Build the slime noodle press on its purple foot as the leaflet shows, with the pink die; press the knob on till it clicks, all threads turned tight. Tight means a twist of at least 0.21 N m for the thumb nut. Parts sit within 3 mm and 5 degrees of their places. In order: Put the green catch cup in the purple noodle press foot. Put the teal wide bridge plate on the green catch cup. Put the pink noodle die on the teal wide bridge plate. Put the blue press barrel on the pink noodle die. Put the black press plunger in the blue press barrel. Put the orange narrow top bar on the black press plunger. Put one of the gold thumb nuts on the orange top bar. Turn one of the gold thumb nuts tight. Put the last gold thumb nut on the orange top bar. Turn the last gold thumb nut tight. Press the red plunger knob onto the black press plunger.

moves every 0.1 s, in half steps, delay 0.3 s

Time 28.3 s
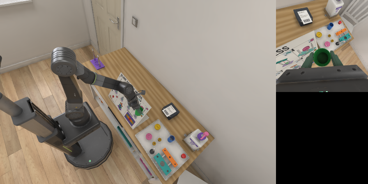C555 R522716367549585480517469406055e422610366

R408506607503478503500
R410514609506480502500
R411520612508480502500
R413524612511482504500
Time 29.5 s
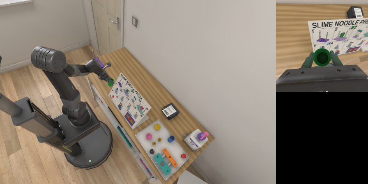C555 R464726437550586513551483416055e413610371

R410536607509494511500
R410536607506496513500
R410536607505496510500
R410536607507496504500
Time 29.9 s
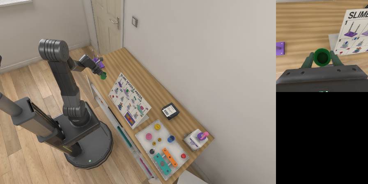C555 R445734460544587521555492417055e410613390

R413534606509496499500
R413534606510496495500
R415532607513498494500
R415532607511498491500
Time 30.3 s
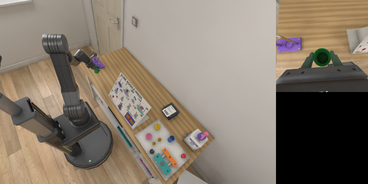C555 R428740480541588525557497418055e404618404

R415534605509498492500
R420536604506498494500
R433534602506498496500
R463534589
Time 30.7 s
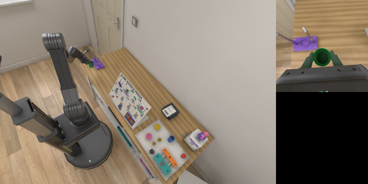C555 R407748506546583532559499419055e390633426

R497532573
R522528554502498501500
R531522540
R520512521
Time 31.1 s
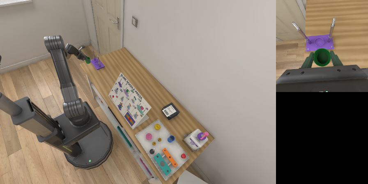C555 R398755524547581534559499419055e383644436

hold
R501498498
hold
hold
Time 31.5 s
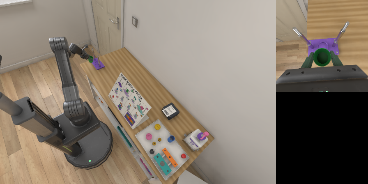C555 R403759532547581535560500420055e385651443

hold
R501498496
R504498495
hold
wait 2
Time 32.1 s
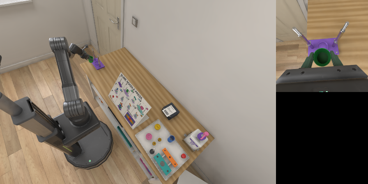C555 R403759531547581535560500420055e385651443

R516510509
R533520521
R543526529
R547526530
R542530526
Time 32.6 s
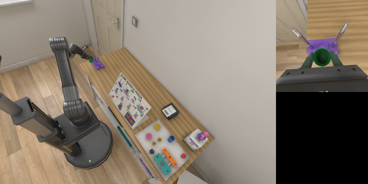C555 R405761533547581535560500420055e387653445

R531534521
R517532512
R506528502
R501520496
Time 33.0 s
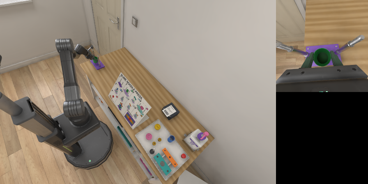C555 R414767539547581535560500420055e391658450

R499516496
R499508497
hold
hold
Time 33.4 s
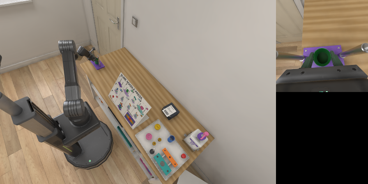C555 R416773540547581535560500420055e392663453

R501498498500500500500
hold
hold
hold
R501498498500500500510
R501498498500500500508
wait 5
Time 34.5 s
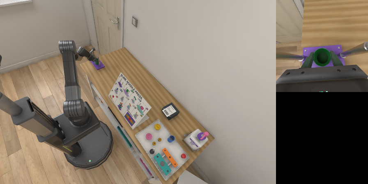C555 R416774540547581535560500420055e392664453

hold
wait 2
R489480490
R473460479
R459442464
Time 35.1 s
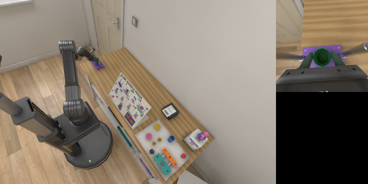C555 R416774540547581535560500420063e392664453

R459438446499502502500
R484442419500508506500
R520454393501514511503
R549468381501516515500
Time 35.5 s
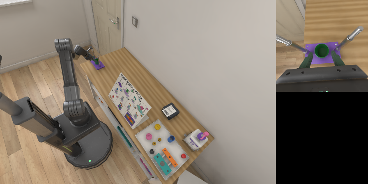C555 R408763533547581535560500420063e388653446

R564478380499518516500
R570484382494518519500
R570486382491520520500
R571484380489522520500
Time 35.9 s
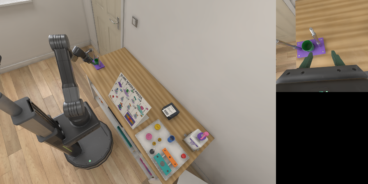C555 R417755509542585531550506414066e395636431

R571484380488522517500
R573484381490520511500
R573482381492520506504
R575482381495522503500
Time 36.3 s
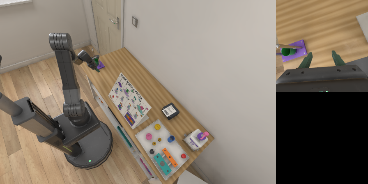C555 R430752486534592521537507407066e403627421

R575482381497522501500
R575482381496522499500
R575482381494522498500
R574482383494522498500
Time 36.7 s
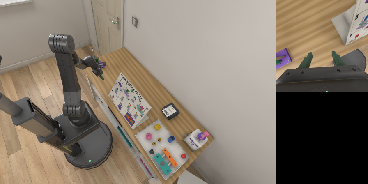C555 R445749461532594512522505403066e411619407

R575480381494522498500
R575480381492522498500
R573482381492522499504
R573482381492522499500
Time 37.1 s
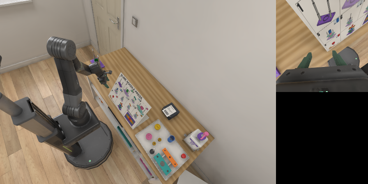C555 R463744432534594503504501400070e418613388

R575482381490524499500
R576486382489524496500
R578488383489522496500
R578490383489522496500
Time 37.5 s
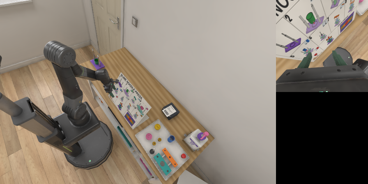C555 R476741410533594494490497401074e420611378

R578494383488522498500
R578498384490522499500
R580500385492522499503
R582502386492522499500
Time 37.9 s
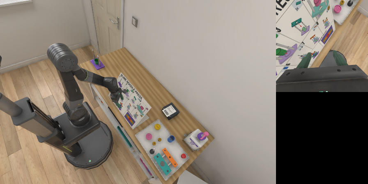C555 R493739384532593481473490404074e424611373

R582506386492522499500
R583510388492522498500
R585514389493522496500
R584516391493522496500
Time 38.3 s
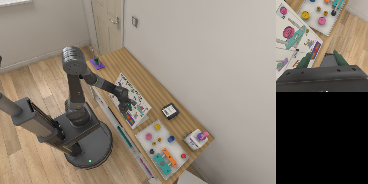C555 R509740359527592472458485410077e436613371

R584518391496520494500
R585522393499518496500
R585528395505518497500
R585532400515520501500
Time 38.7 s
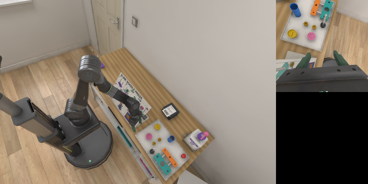C555 R527743336523591465444483419077e454618366

R584534403522520503500
R583538407529518507500
R582540411532516511500
R583542413534518513500
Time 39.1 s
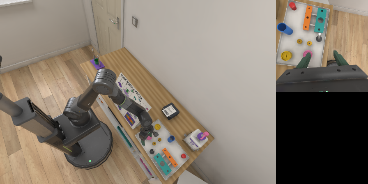C555 R548751311517594471432490428077e476632352

R580544417531518514500
R574548421523516512500
R567550429514514509500
R543552453504510506500
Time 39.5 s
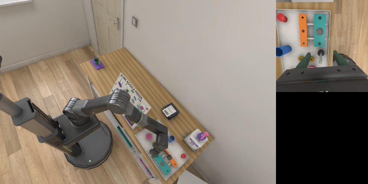C555 R566760292505600494423500437077e494654335

R520550477500506500500
R506528494
R501508498
hold
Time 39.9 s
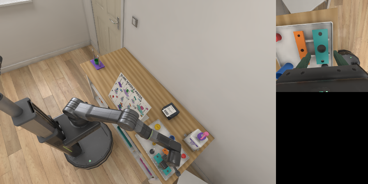C555 R576772281499600501418500443077e504676326

hold
hold
hold
R495496503
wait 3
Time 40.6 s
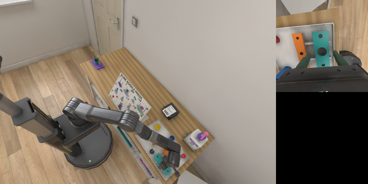C555 R577774281500600500418500443077e504676326

R497514501
R499530502
R499534502
R497526501
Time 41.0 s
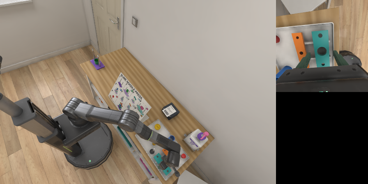C555 R576773281500600500418500443077e504676326

R497512501
hold
R498498499
R496498499500500500468
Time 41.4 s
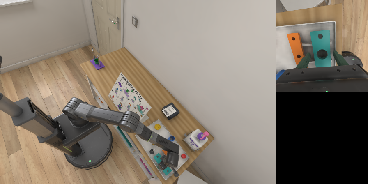C555 R576781281500600500418500443077e506680325

hold
R497498501
hold
hold
hold
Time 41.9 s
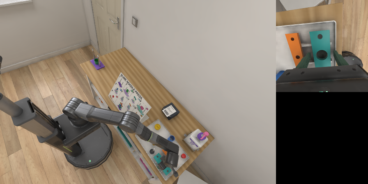C555 R576781281500600500418500443064e506680325

R497494501
R497476501
R498456499
R498444499
R497448501
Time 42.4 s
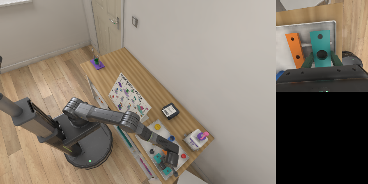C555 R576781281500600500418500443055e506680325

R497468501
hold
R498498499
hold
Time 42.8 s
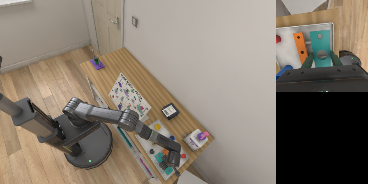C555 R576770281500600500418500443055e504674326

R497492501
R497472501
R497446501
R493414508
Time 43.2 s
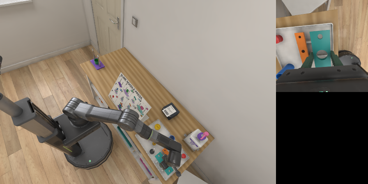C555 R576769281500600500418500443055e504674326

R486394518
R470394541499500497500
R454408563496500492500
R442430582493500483500
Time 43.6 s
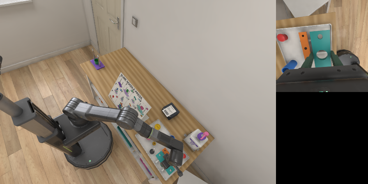C555 R576756282500600500418500443055e499664329

R436452593490500473500
R432464600488500465500
R430468605488498458500
R429468607492498460500
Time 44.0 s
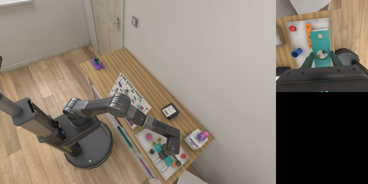C555 R566738297510599496418506443055e482638341

R427470607495498463500
R427474609500498468500
R424476612504498476500
R421478613509496486500
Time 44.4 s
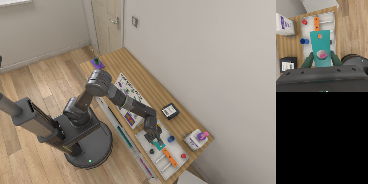C555 R553732317536593489422523441055e463623352

R421480613512496495500
R419484612514496502500
R418486614516494503500
R418486616516494503500
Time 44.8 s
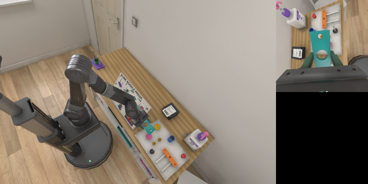C555 R537727341553584491429538441055e441614362

R418488616517494506500
R418490614519494506500
R420492617519494506500
R418494616518494508500
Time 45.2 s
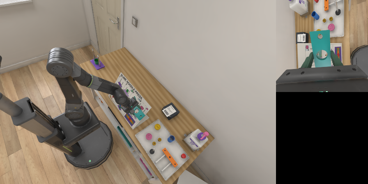C555 R520723366553585502431544443055e422610364

R417496618520492511500
R419498619521492513500
R419500619521492513500
R419502621520492515500
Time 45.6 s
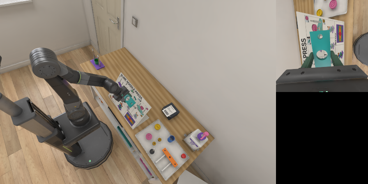C555 R502721391549586515431549446055e409609360

R419502621518492516500
R420504621516494516500
R420506621516494516500
R420506621515492518500
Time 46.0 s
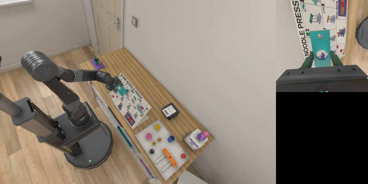C555 R484721417541586530430551450055e407609356

R421506619513492517500
R423508620511494516500
R425508621510494516500
R424508623508494515500
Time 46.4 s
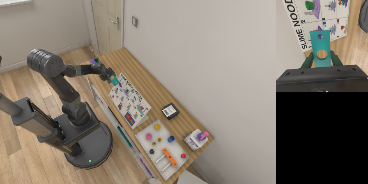C555 R467722443530586542427549452055e411609363

R425508621506496515500
R427508619497496516500
R428510617486496517500
R429512616474496515500
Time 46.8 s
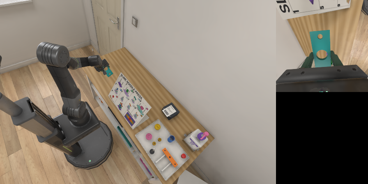C555 R448724472517585549423543453055e414611383

R429514614466498514500
R430512612462498513500
R433512609459498510500
R434510607462498507500
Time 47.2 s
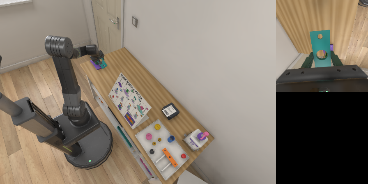C555 R433727497507592537420528446055e411619406

R436512605467500504500
R450516595479500501500
R467524582487500500500
R489532560496500501500
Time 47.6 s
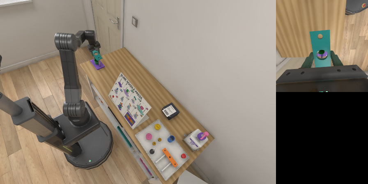C555 R418730521501600508420506441055e406638435

R507538536
R511524516
hold
hold
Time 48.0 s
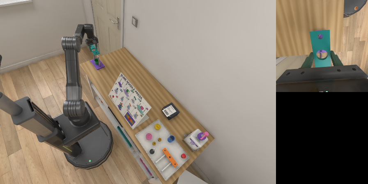C555 R412735537500600499420500441055e403652448

hold
hold
hold
R501498496
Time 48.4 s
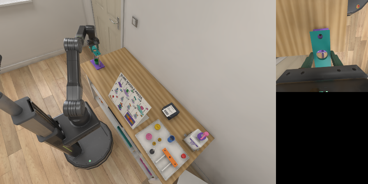C555 R413738539500600500420500441055e404655450

R502498494
R502496494
hold
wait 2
R499506497
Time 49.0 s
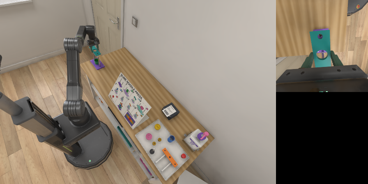C555 R414738539500600500420500441055e404655450

R499518497
R499526497
R501530498
R501528496
R499522496
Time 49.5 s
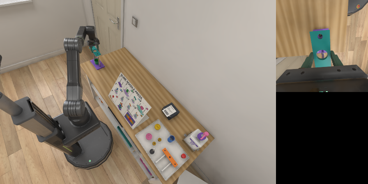C555 R414741539500600500420500441055e404656450

R499518497
R499522497
R501534498
R501544498
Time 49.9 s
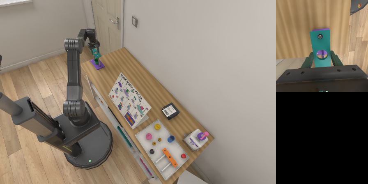C555 R414747539500600500420500441055e404657451

R499550497
R499550497
R499544496
R501534496
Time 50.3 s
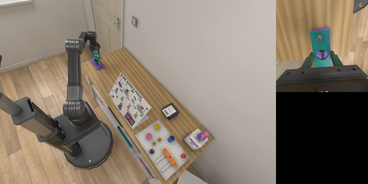C555 R414756539500600500420500441055e404662454

R501522498
R499516497
R499506497
hold
